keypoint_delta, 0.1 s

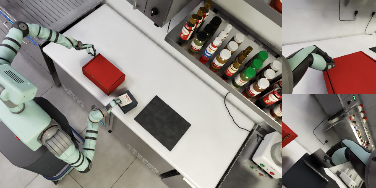R 80 1452 573, 64 59 49, 47 -81 35, 0, tips 12 34 104, 17 44 104, 4 44 105. L -104 1414 896, 54 71 -46, -64 0 -77, 0, tips 12 -34 104, 18 -42 105, 3 -41 105. Base. Camera 1575, 14 91 40, 99 -16 0

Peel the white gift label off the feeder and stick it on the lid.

R501458516501499500501499500t502508497i500496498m500497498 L500500500t501495498i499504499m500500500 B500500500
